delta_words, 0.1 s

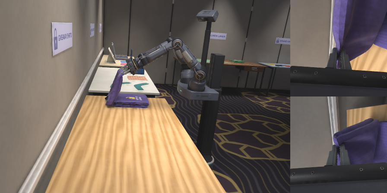R -193 413 2285, -84 54 -9, 54 84 8, 6. L -166 412 2069, -83 55 -8, 54 84 7, 7. Base. Camera 718, 2 28 96, 100 -8 0

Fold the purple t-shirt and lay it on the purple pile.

R right 19 down 12 away 1 tipright 1 close 2 L right 18 down 12 away 2 tipright 1 close 1 B500500500
